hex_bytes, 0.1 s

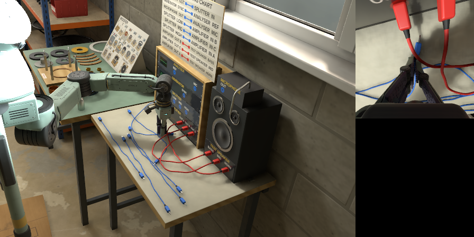R -10 930 1385, 1 100 1, 30 1 -95, 2. Base. Camera 954, 4 52 85, 100 -7 0

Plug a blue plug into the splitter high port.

7FC7D58007F87FD777FFE800800800
